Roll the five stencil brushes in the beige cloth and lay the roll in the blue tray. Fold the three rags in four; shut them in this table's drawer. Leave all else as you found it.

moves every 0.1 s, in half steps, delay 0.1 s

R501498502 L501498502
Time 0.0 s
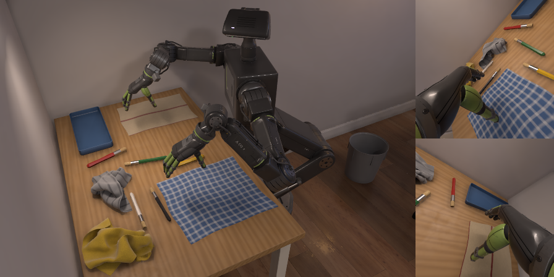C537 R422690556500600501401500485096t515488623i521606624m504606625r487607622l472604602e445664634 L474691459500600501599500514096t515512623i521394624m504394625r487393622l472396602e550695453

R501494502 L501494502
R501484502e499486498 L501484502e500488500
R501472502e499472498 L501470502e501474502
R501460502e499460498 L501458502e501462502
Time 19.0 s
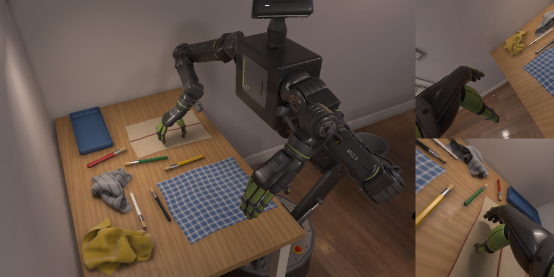C537 R457714533500600500407500463069t515509625i521592626m504594625r488594622l472595607e467662619 L528654387499600501591500542096t515512623i521394624m504394625r487393622l472396602e603658404

R487478490500518500500t500506500i500489500m500488500r500488500l500485502
R487482488500522500500t500509500i500489500m500488500r500488500l500487501
R486484486500524500500t500501500i500499500m500499500r500494500l500494499
R486484486500526500500t501515498i500493499m500496499r500495500l500498499
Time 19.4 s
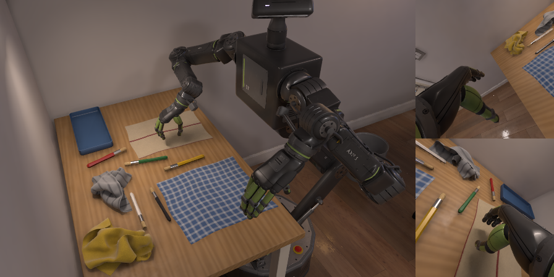C537 R455709530501600500403501477047t515516625i521578626m504579625r488579622l473579610e463663613 L528654387499600501591500542096t515512623i521394624m504394625r487393622l472396602e603658404

R486484486500528500500t500502500i500495500m500495500r500496500l500497500
R485486484500530500500t500503500i500495500m500495500r500496500e474500450
R485488482500530500500i500498500m500496500e471488447
R485488482500530500500t500510498i500495499e473486446
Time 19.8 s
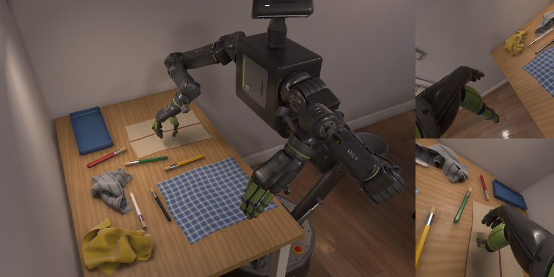C537 R451706526501600500400501501038t515521624i521574625m504575625r488574622l472576609e457664601 L528654387499600501591500542096t515512623i521394624m504394625r487393622l472396602e603658404

R485490482500532500500t500499500i500499500e475486447
R485492482500534500500i500501500e476482445
R483492483500534500500e477472447
R483492483500534500500e474458450
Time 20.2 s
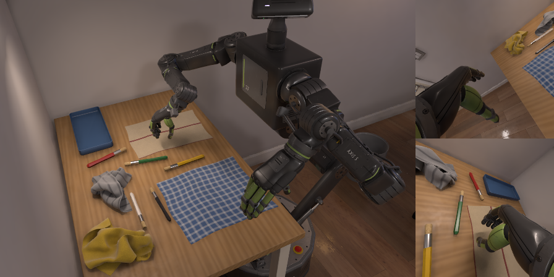C537 R448704522501600500403501525037t515521624i521573625m504574625r488574622l472576610e452660590 L528654387499600501591500542096t515512623i521394624m504394625r487393622l472396602e603658404

R483492483500534500500e476450449
R483494483500534500500e480452450
R483494483500534500500e486458452
R485496484500532500500e490468457
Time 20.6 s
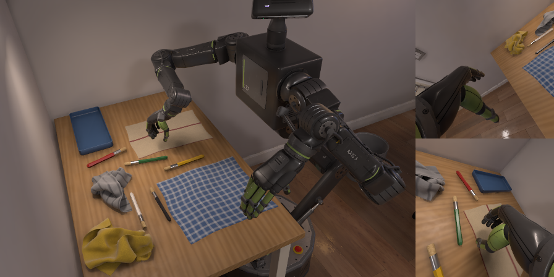C537 R444703518500600500413500549038t515520624i521573625m504574625r488574622l472576610e447650579 L528654387499600501591500542096t515512623i521394624m504394625r487393622l472396602e603658403

R485496484500530500500e493474460
R483498485500530500500e495480461
R483500485499532498500e497480460
R484504487499532498500e499484464
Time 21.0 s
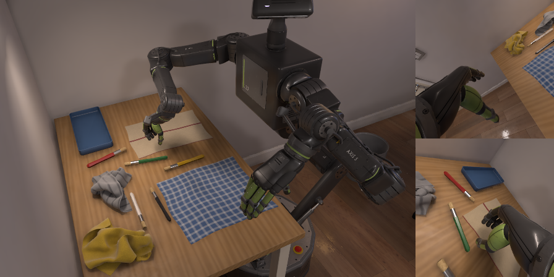C537 R441703514500600500425500566038t515520624i521573625m504574625r488574622l472576610e446646573 L528654387500600501591500542096t515512623i521394624m504394625r487393622l472396602e603658403

R483506485500534500500e500484461
R483510483500536500500e501484454
R482512481500536500500e503488454
R481512484500536500500e505492457
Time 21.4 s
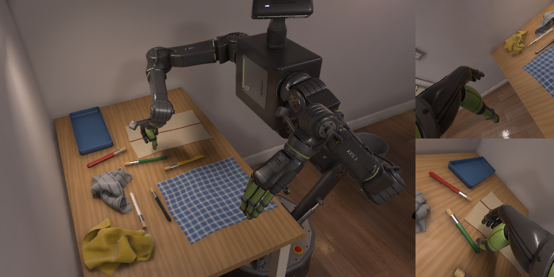C537 R436706510501600500447500585038t515520624i521573625m504574625r488574622l472576610e447642562 L528654387500600501591500542096t515512623i521394624m504394625r487393622l472396602e603658403

R482514486500534500500e506490459
R482514486500532500500e507492463
R484514487500528500500e508490465
R487512490498524501500e507486467
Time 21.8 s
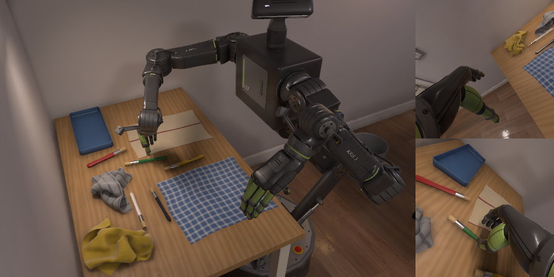C537 R433709507501600501467500594038t515520624i521573625m504574625r488574622l472576610e448641556 L528654387499600501591500542096t515512623i521394624m504394625r487393622l472396602e603658404

R491508493498518501500e505494474
R494504496500512500500e505496485
hold
hold
